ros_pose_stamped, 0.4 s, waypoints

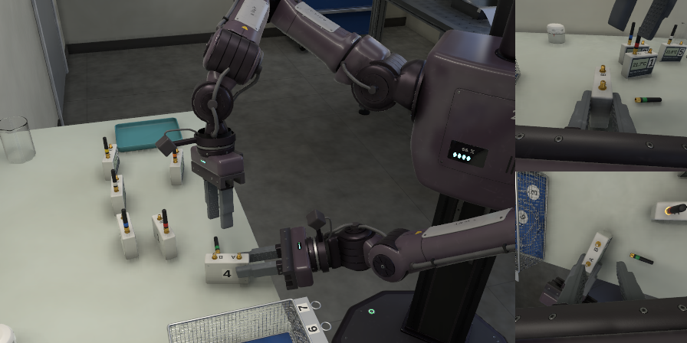R 425 -387 126, 21 16 -96, -45 -86 -24, 40. L 431 -335 38, 49 -85 -20, -87 -50 0, 24. Camera 1003 8 692, -73 -40 -56, -49 87 1
right_pose: {position: {x: 0.4247, y: -0.3866, z: 0.1255}, orientation: {x: -0.960, y: 0.245, z: -0.080, w: 0.106}}
right_gripper: {position: 0.0401}
left_pose: {position: {x: 0.4310, y: -0.3351, z: 0.0379}, orientation: {x: 0.672, y: -0.388, z: 0.545, w: 0.317}}
left_gripper: {position: 0.0244}

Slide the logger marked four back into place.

right_pose: {position: {x: 0.4455, y: -0.3651, z: 0.0949}, orientation: {x: -0.879, y: 0.477, z: -0.006, w: 0.012}}
left_pose: {position: {x: 0.4314, y: -0.3342, z: 0.0381}, orientation: {x: 0.672, y: -0.388, z: 0.545, w: 0.317}}
left_gripper: {position: 0.0000}
